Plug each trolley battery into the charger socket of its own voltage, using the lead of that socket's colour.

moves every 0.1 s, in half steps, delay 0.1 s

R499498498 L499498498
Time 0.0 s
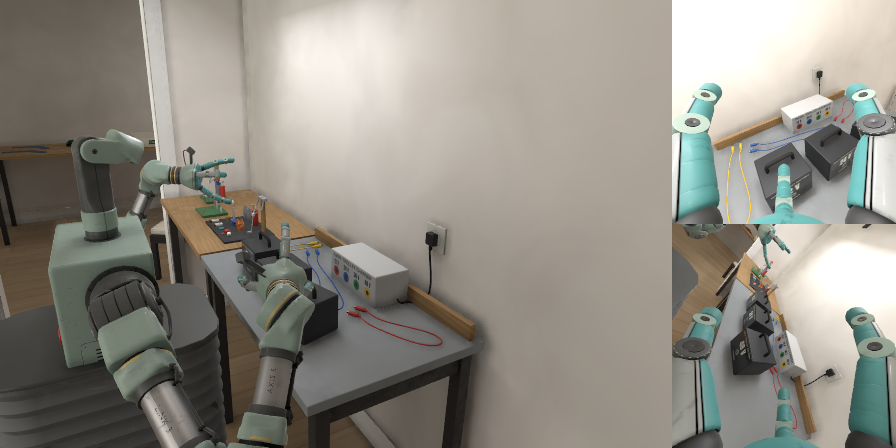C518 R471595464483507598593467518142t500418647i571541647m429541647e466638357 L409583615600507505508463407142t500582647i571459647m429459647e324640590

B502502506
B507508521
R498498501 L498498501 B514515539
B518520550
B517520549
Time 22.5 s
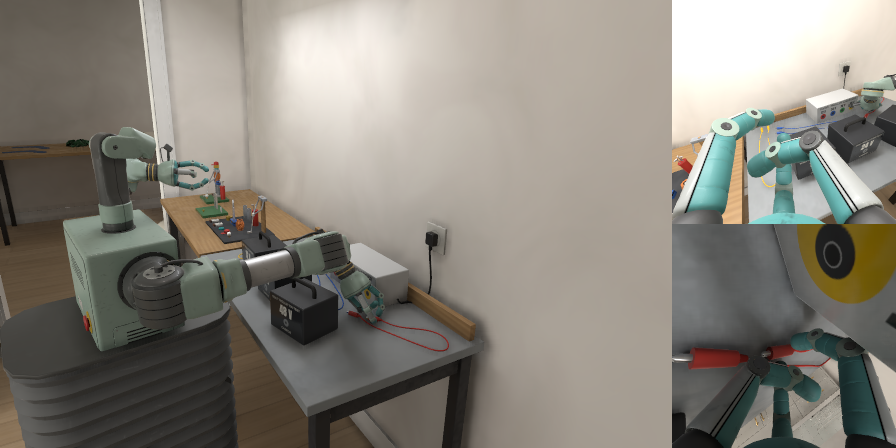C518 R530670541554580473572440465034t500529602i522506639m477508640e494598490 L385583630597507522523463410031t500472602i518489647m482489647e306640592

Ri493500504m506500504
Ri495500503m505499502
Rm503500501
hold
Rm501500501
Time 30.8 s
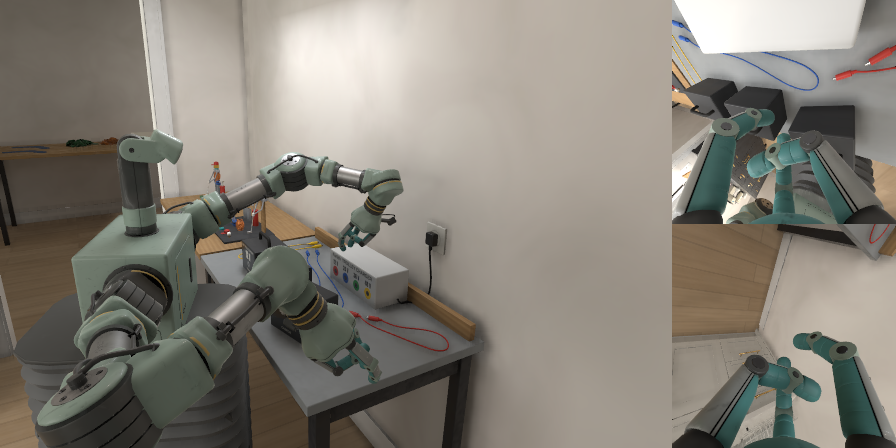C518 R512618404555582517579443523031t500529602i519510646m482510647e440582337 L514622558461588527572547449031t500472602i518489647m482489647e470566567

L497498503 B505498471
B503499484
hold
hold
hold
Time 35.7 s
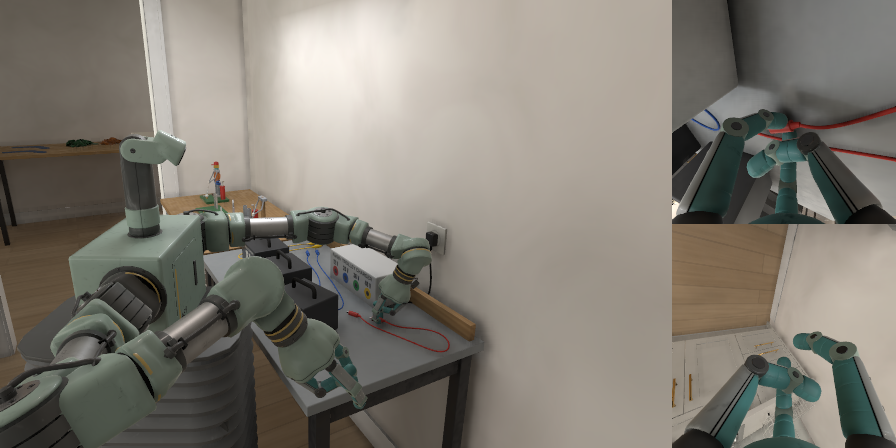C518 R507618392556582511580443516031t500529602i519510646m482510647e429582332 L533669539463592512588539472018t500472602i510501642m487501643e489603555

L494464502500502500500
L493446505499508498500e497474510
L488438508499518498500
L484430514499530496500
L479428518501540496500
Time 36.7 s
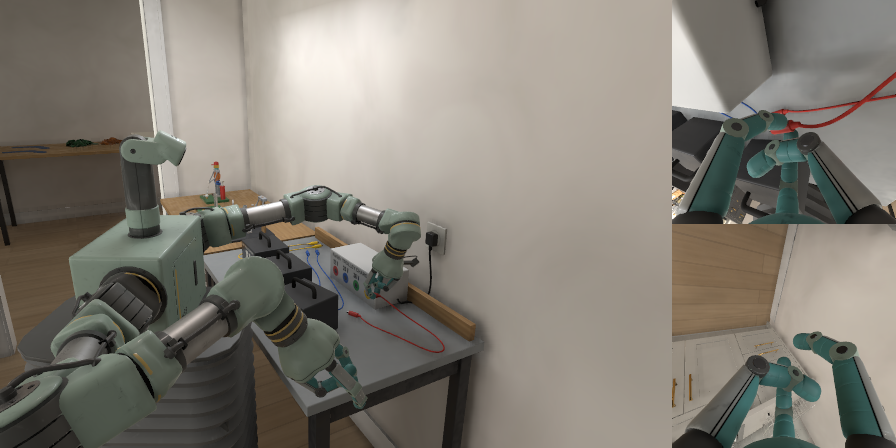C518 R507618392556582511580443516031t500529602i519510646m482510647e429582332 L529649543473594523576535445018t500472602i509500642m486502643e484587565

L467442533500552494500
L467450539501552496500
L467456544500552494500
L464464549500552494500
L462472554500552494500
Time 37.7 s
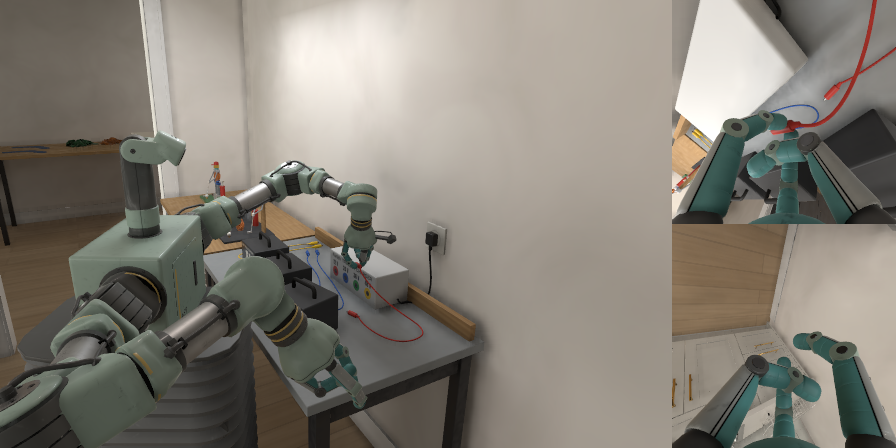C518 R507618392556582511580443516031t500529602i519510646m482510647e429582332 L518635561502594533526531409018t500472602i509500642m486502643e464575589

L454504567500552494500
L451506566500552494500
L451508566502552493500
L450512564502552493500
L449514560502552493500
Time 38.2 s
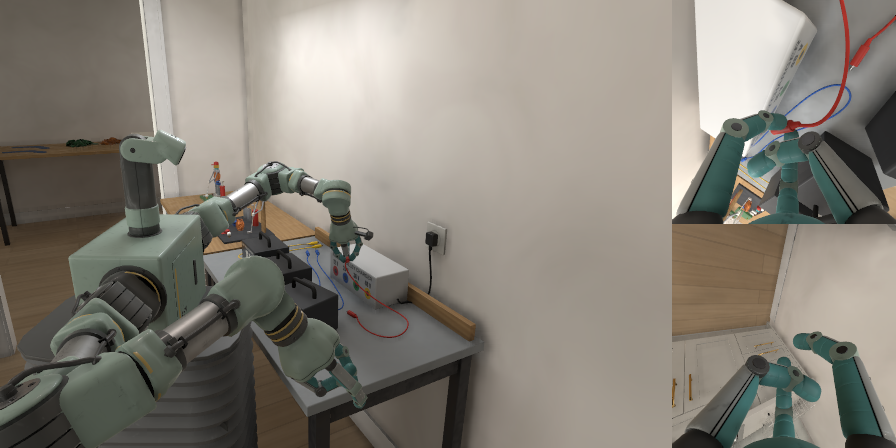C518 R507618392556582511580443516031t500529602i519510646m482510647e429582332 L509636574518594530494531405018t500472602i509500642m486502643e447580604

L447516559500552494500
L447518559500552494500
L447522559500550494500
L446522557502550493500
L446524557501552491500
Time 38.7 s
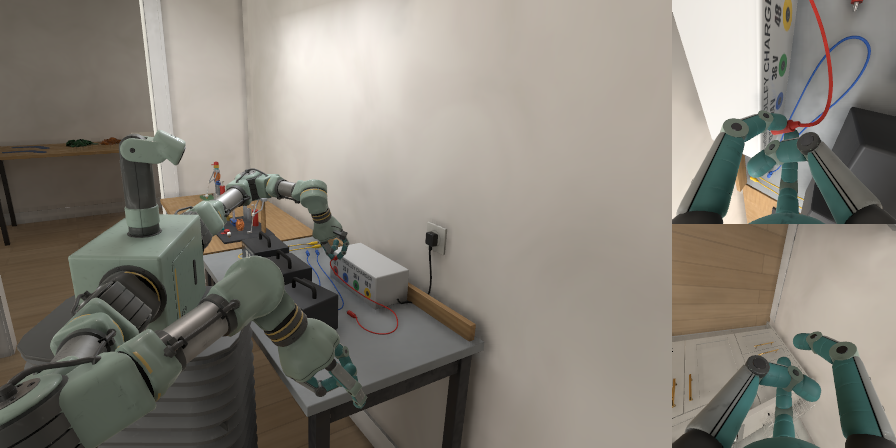C518 R507618392556582511580443516031t500528602i519510646m482510647e429582332 L500639585531593521463532413018t500472602i509500642m486502643e425589614

L443524556501552491500
L444524558502552493500
L445524555502552493500
L455524554502550493500
L469524551502546493500
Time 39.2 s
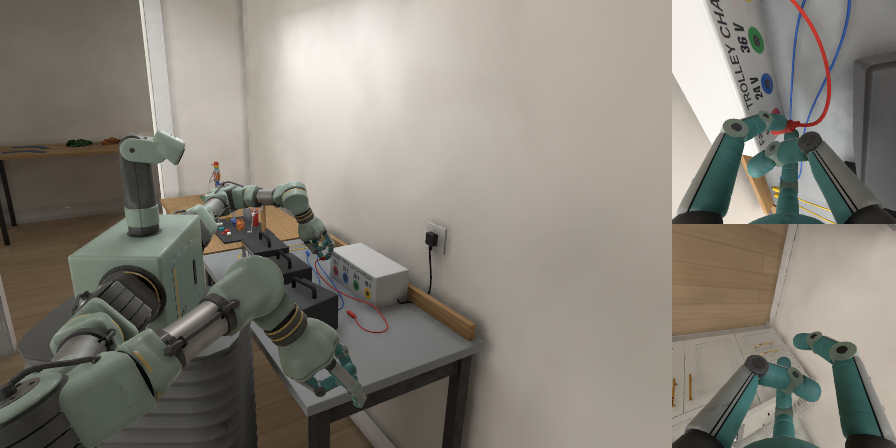C518 R506618392556582511580443516031t500529602i519510646m482510647e429582332 L490644596541591510438535430018t500472602i508500642m486503643e403602618

L491522546501532496500e465528496
L508520540
L514514527
hold
hold
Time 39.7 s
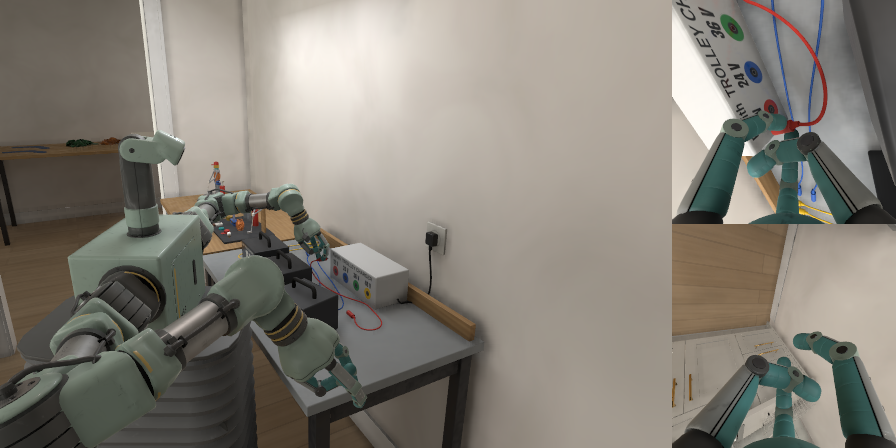C518 R507618393556582511580443516031t500529602i519510646m482510647e429582332 L488649605544590501426537444018t500472602i508500642m486503643e394608618

hold
hold
hold
hold
hold
L499496498
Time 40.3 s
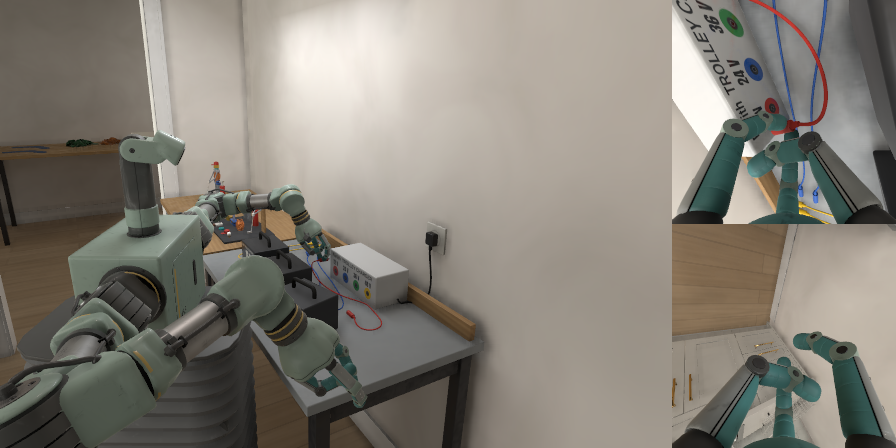C518 R507618392556582511580443516031t500529602i519510646m482510647e429582332 L489650605545590501426537444018t500472603i508500642m486503643e394608618

hold
L499496496
hold
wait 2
L502510495501504497500
L505526490502508495500
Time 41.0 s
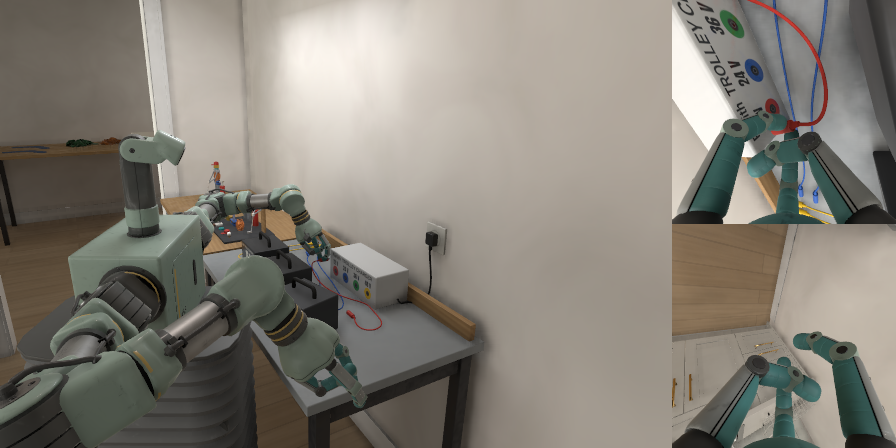C518 R507618392556582511580443516031t500529602i519510646m482510647e429582332 L489649605545590501426538444018t500472602i508500642m486503643e395608618

L507544485504514492500
L510552481505516490500
L511548483505514490500
L511536490504510492500
L509522495502506495500
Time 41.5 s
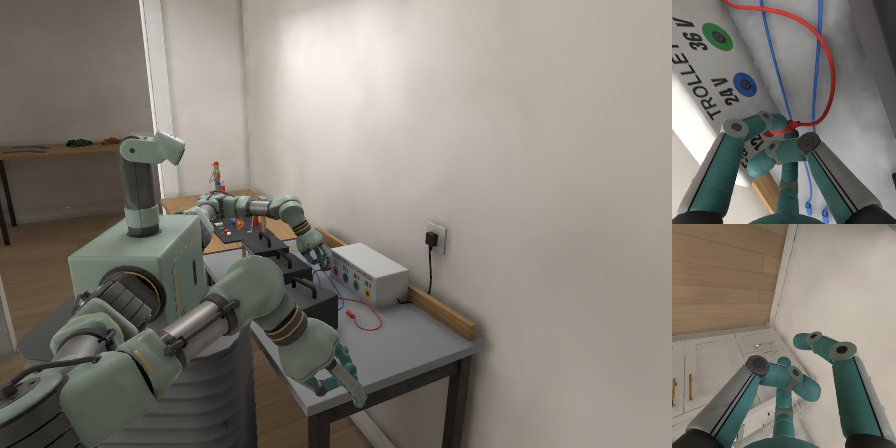C518 R507618392556582511580443516031t500528602i519510646m482510647e429582332 L492658602549587499423543452018t500472603i508500642m486503643e394608618

hold
hold
hold
hold
L501498502
L503498503
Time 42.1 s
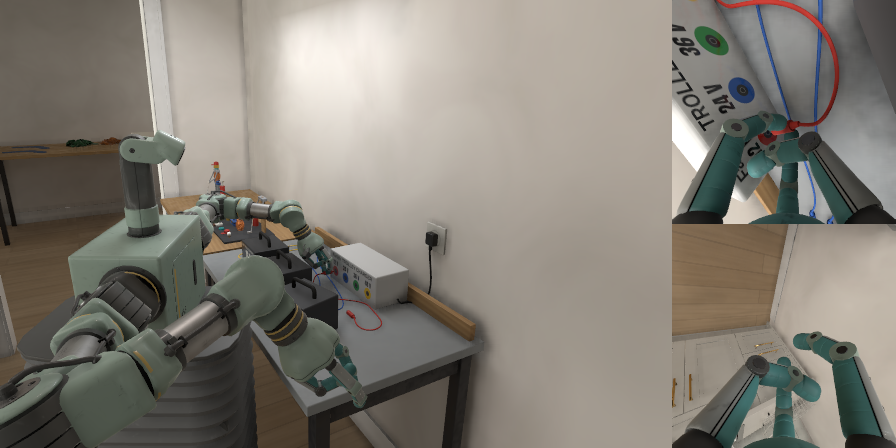C518 R507618392556582511580443516031t500528602i519510646m482510647e429582332 L493660602550586499423544454018t500472602i508500642m486503643e394608618

L504500505495500498500
L504498505491500493500
L502498506484500491500
L502496506483500489500
L501496504492500494500
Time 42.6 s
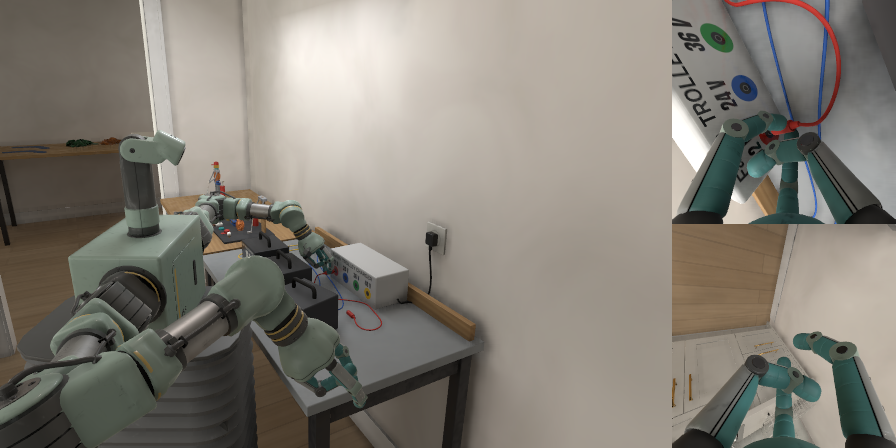C518 R507618392556582511580443516031t500529602i519510646m482510647e429582332 L494660603553585495425544451018t500472602i508500642m486503643e393609617

L501498502505500502500
L502498499519500510500
L505498496529500517500
L507496495529500517500
L507496495524500513500
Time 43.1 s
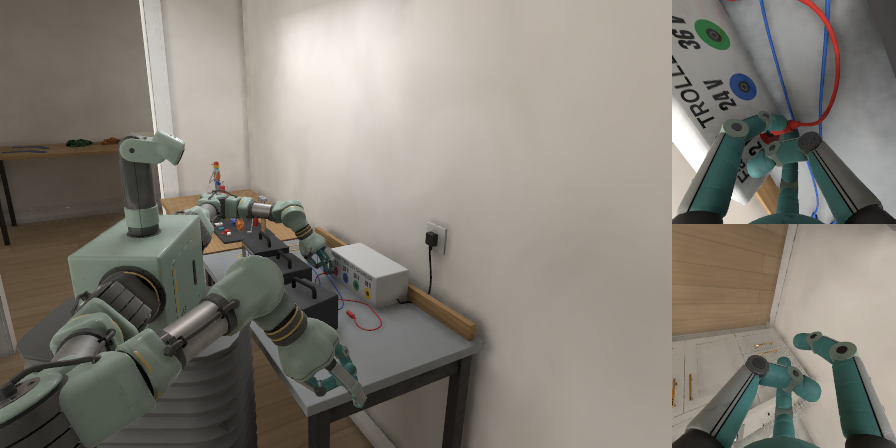C518 R507618392556582511580443516031t500529602i519510646m482510647e429582332 L494661603549587500423544454018t500472602i508500641m486503643e395608618

L506494500510500505500
L503496503499500498500
L502496506489500493500
L501498508483500489500
L503498508
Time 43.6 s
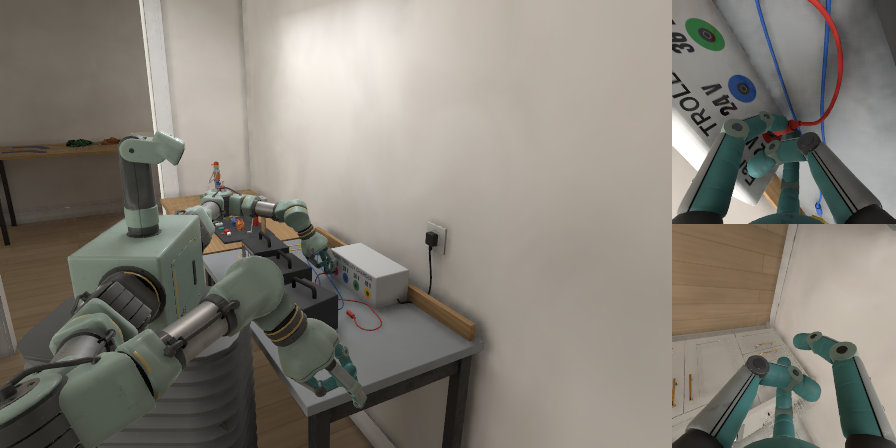C518 R506618392556582511580443516031t500528602i519510646m482510647e429582332 L495660603547588504422544456018t500472602i508500641m485505642e399605618

hold
hold
hold
hold
L504500505
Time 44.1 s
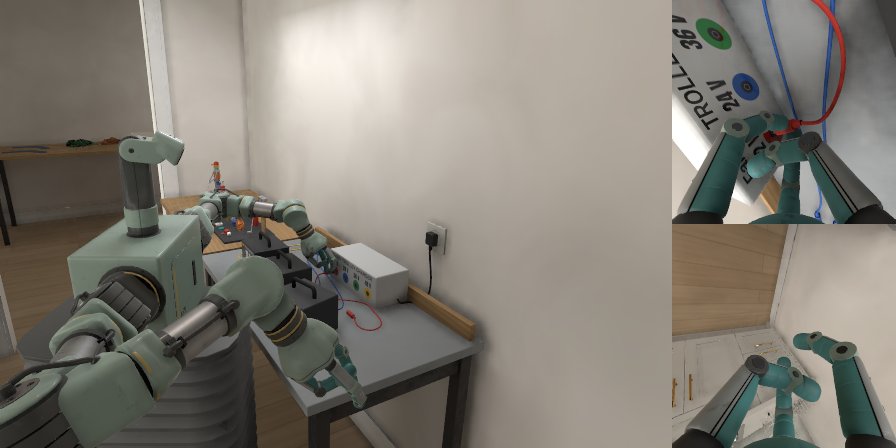C518 R506618392556582511580443516031t500528602i519510646m482510647e429582332 L495660604550587500423544454018t500472602i508501641m486506642e397606618

L505500509
L508500510
L508500512
hold
hold
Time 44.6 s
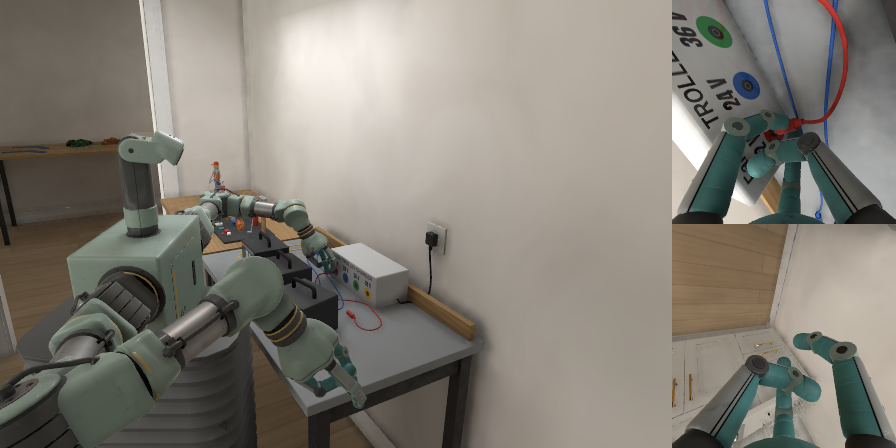C518 R506618392556582511580443516031t500529602i519510646m482510647e429582332 L496660604550587499423544454019t500472602i509503640m487508641e397606618

hold
hold
hold
L505500509
L508500510
L509500514
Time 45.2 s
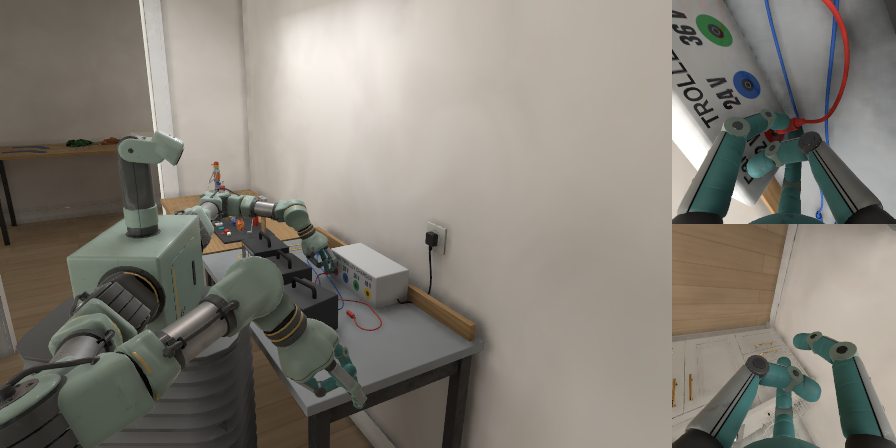C518 R506618392556582511580443516031t500529602i519510646m482510647e429582332 L496660604550587499423544454020t500472602i509504640m487509640e398606618

L509500514499500498500
hold
hold
hold
hold
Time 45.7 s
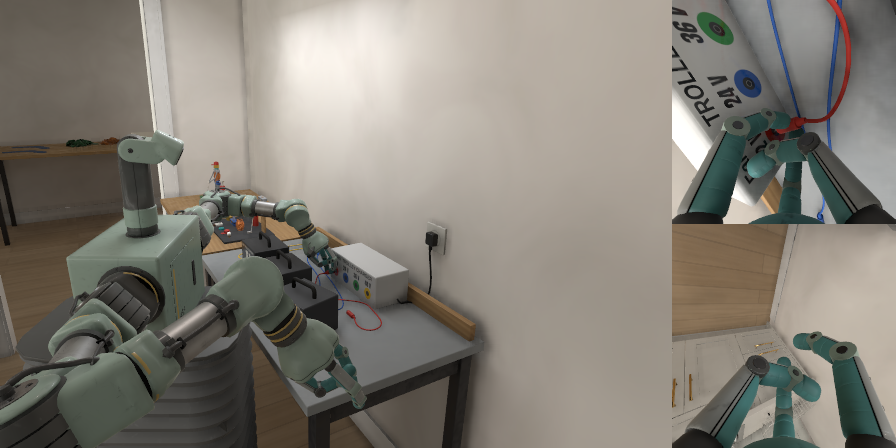C518 R506618392556582511580443516031t500529602i519510646m482510647e429582332 L497660605550587499423544454020t500472602i509505640m488510640e398606618

L507502513
L508502516
L507502519
L507502519
hold
Lt500500499
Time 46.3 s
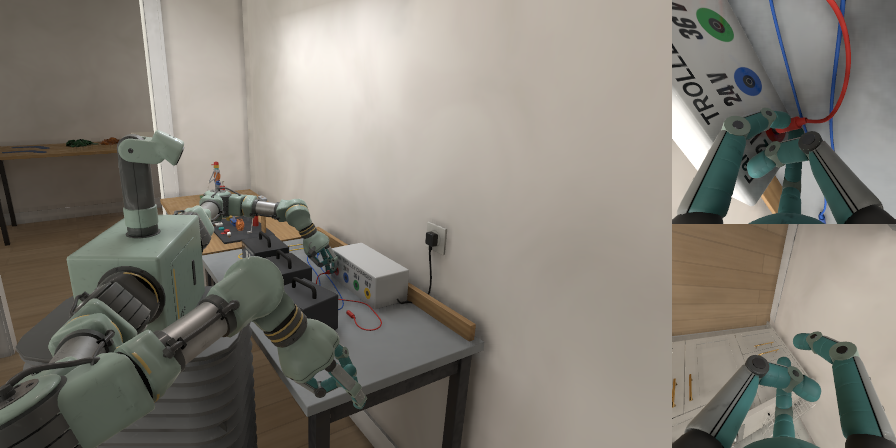C518 R506618392556582511580443516031t500528602i519510646m482510647e429582332 L497660606550586499423544454020t500472602i510505640m488509640e398606618

Lt500502494
Lt500502495
Lt500501497m518495493
Lt500499502
hold
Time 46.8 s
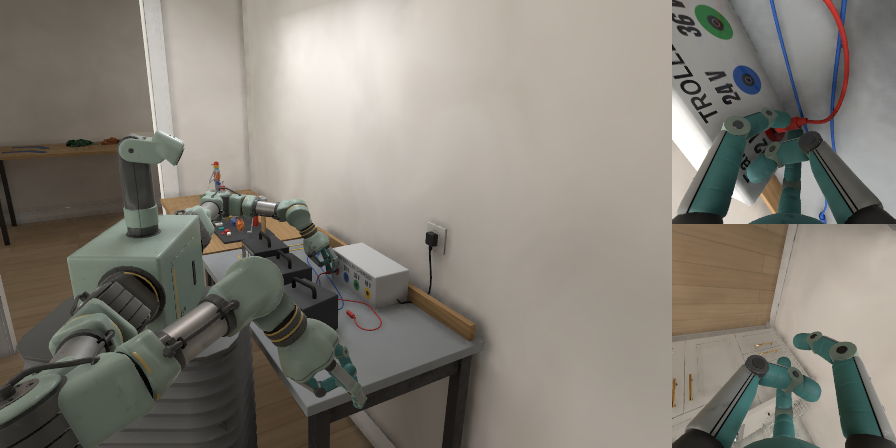C518 R506618392556582511580443516031t500529602i519510646m482510647e429582332 L497661607550586499423544454019t500474597i510505640m488509640e398606618

L501498502
L497496497
L495500493
L495504493
L496504495
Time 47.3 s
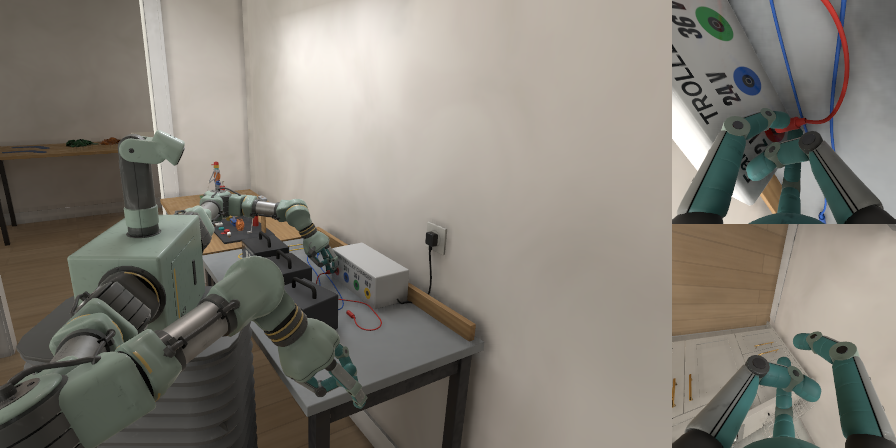C518 R507618392556582511580443516031t500529602i519510646m482510647e429582332 L497660606550586499423544454019t500472600i510504641m488508640e398606618

hold
hold
hold
hold
Lt500499503i514492501m488493500
Li511494499m489493499
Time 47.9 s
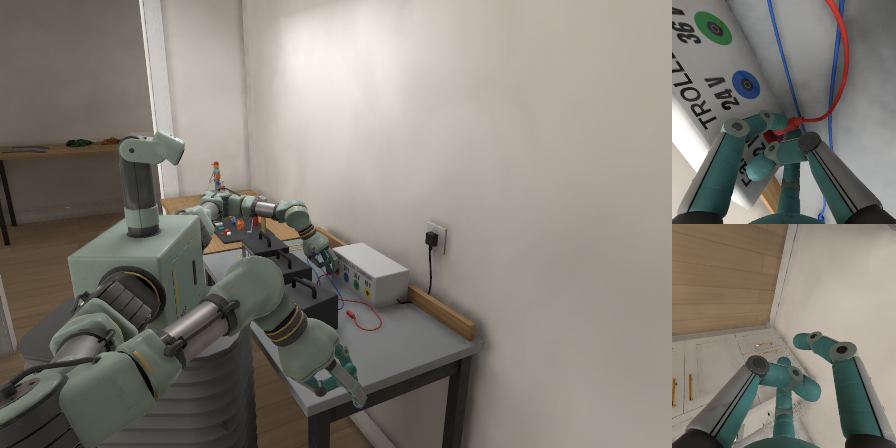C518 R507618392556582511580443516031t500529602i519510646m482510647e429582332 L497661605551586499423545454018t500472600i509501641m487507641e398606618

Li511494498m489494498
Li513492502m489491502
Li504494505m499491505
Li499496506m504492506
Li495498504m507495504
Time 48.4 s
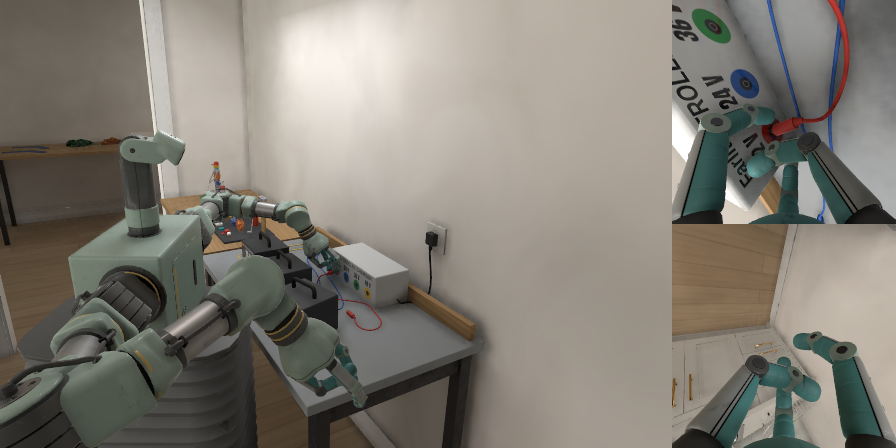C518 R507618393556582511580443516031t500528602i519510646m482510647e429582332 L497661606551586499423545454037t500471603i524492642m474495642e398606618

Lm513494503
Lm515493502
Lm515491502
Lm510491500
Lm503492498
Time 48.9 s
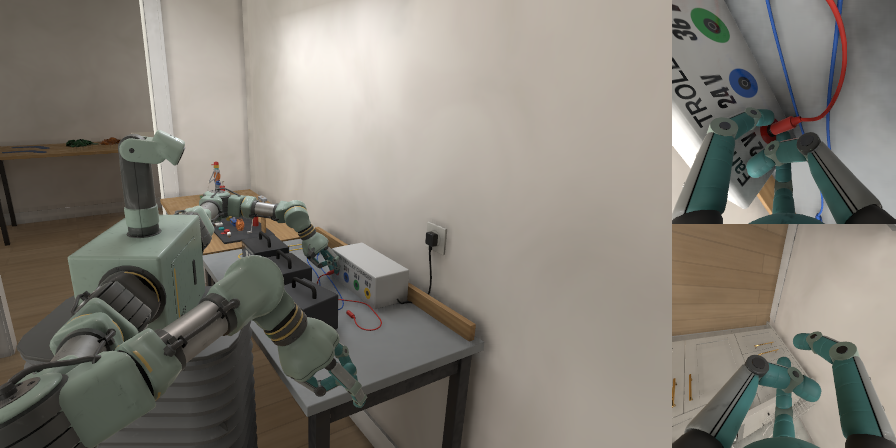C518 R506618393556582511580443516031t500529602i519510646m482510647e429582332 L496661606551586499423544453029t500471603i519490646m486490648e397606618

Lm495493497
Lm488495498
Lm486498497
Lm484499498
L498496501m483497500
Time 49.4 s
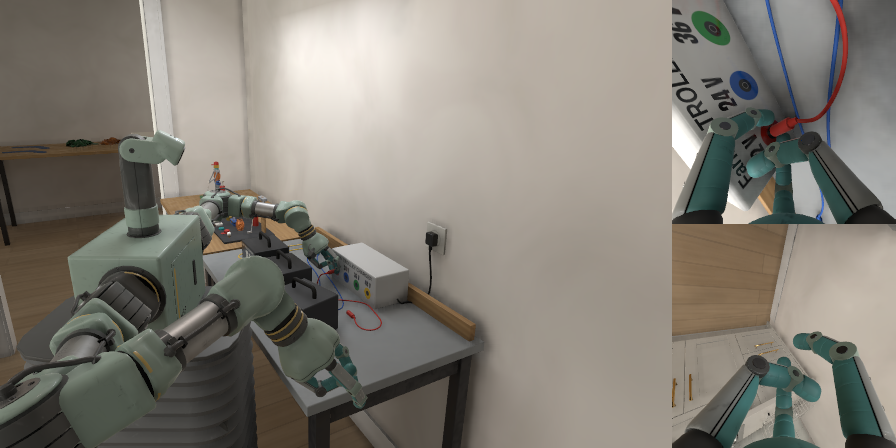C518 R507618392556582511580443516031t500529602i519510646m482510647e429582332 L497661605550586499423544454030t500471603i519490646m483491644e398606618

L492498496m487496504
L486500490m499496505
L480500484m515498503
L476500481m516498503
L474498481m510501500
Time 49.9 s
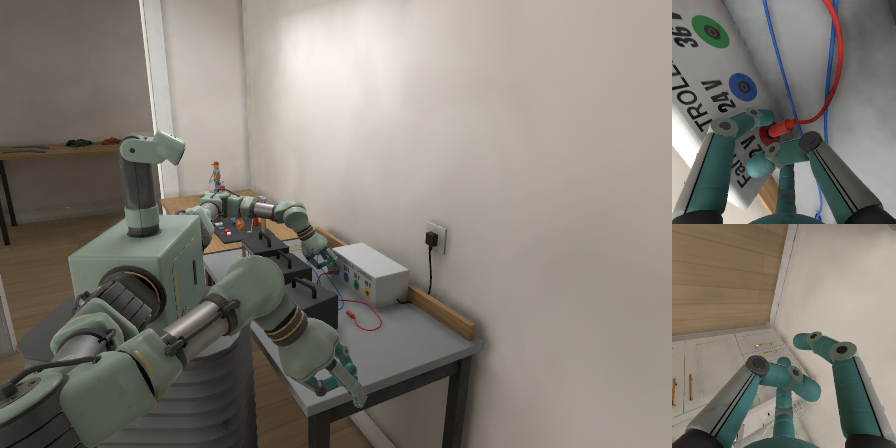C518 R507618393556582511580443516031t500528602i519510646m482510647e429582332 L495662604551586499423545454037t500471603i519490646m473488647e396606618

L477498483m502502499
hold
Lm499501499
hold
hold
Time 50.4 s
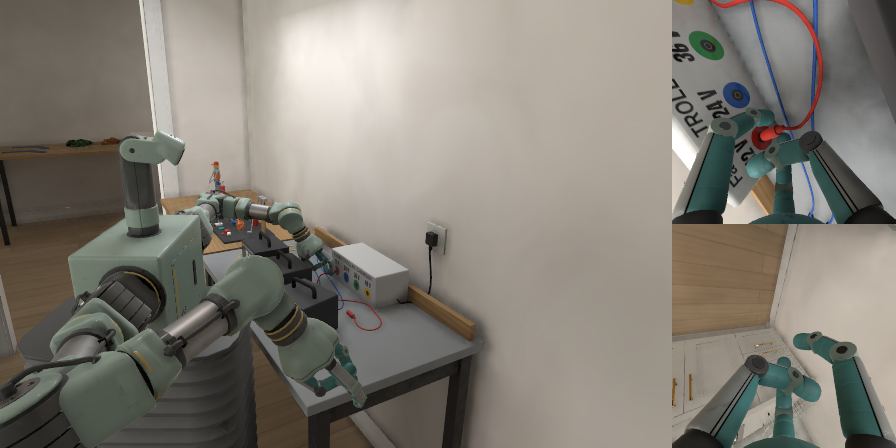C518 R506618392556582511580443516031t500529602i519510646m482510647e429582332 L492662601551586499423545454031t500471603i519490646m482490647e393608618

hold
hold
L494496500
L492494501
L492494501
hold
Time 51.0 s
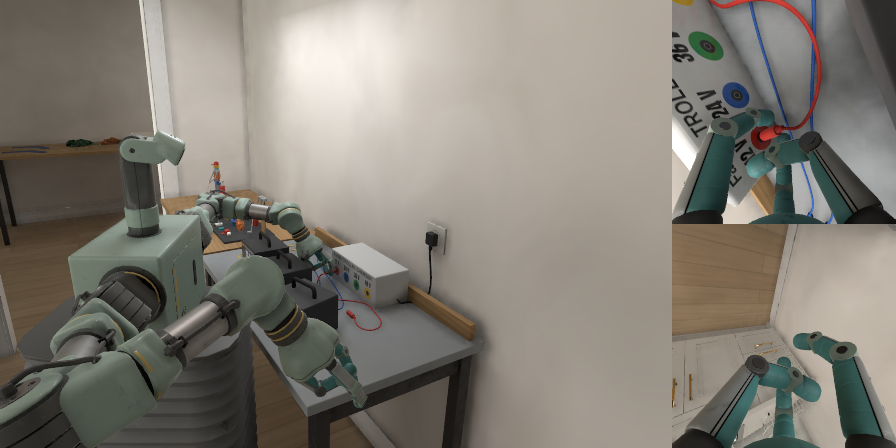C518 R507618392556582511580443516031t500529602i519510646m482510647e429582332 L492662601551586499423545454031t500471603i519490646m482490647e393608618

hold
hold
hold
Li491505501m508504500
hold
Lm507504500
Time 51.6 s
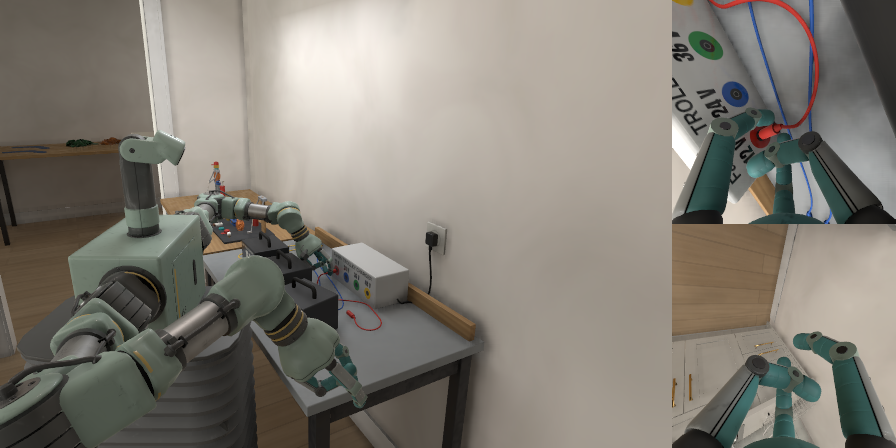C518 R507618392556582511580443516031t500529602i519510646m482510647e429582332 L491661602551586499423545454030t500471603i518490647m483490647e392608617

Lm505503499
Li497501499m506503499
Li497501497m507503498
Li496501496
Li495502496m505500498
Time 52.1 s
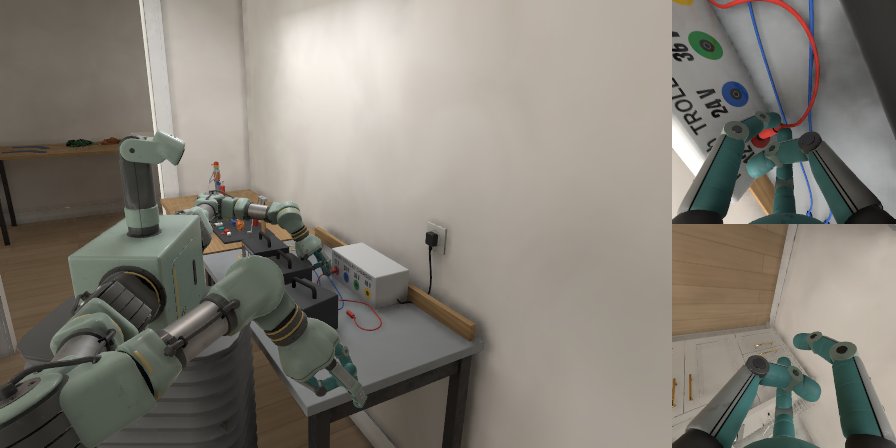C518 R507618392556582511580443516031t500529602i519510646m482510647e429582332 L491661602551586499423545454018t500471603i511494647m491496647e392608617

Lm503498498
Li494502498m502496498
hold
hold
hold
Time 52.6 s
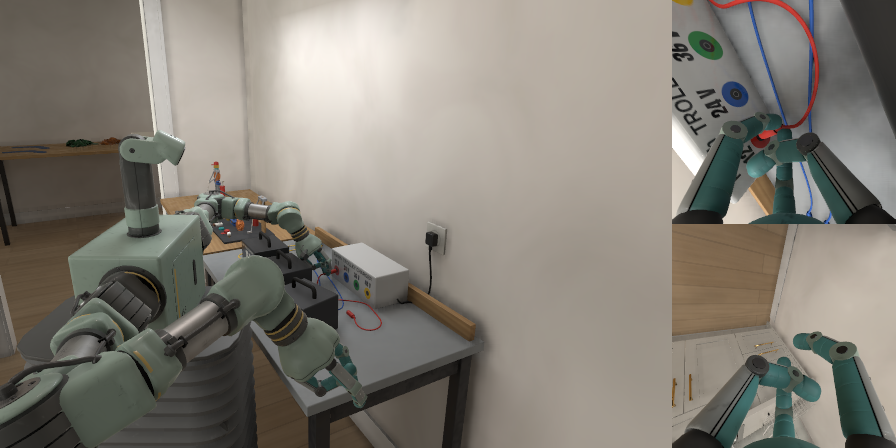C518 R507618392556582511580443516031t500528602i519510646m482510647e429582332 L491661602551586499423545454018t500471603i509494646m490495646e392608617

Li513493500m488493500
Li512494498m489493498
Li512494498m489493498
Li505497500m493496500
Li500500502m500500502
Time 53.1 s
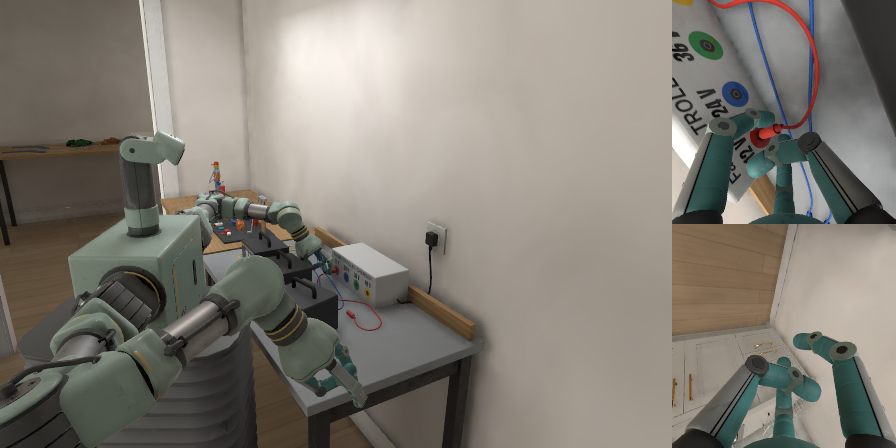C518 R507618392556582511580443516031t500529602i519510646m482510647e429582332 L491661602551586499423545454033t500471603i519489644m480489644e392608617

Lm503501503
Li497502502
hold
hold
hold
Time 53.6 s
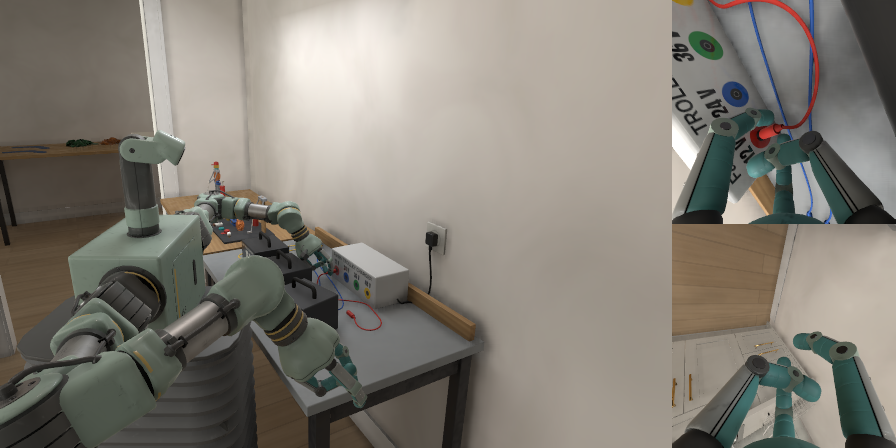C518 R507618392556582511580443516031t500529602i519510646m482510647e429582332 L491661602551586499423545454032t500471603i518489647m481489647e392608617

Li492505500m509505500
hold
hold
Lm506504499
Li497501499m507504498
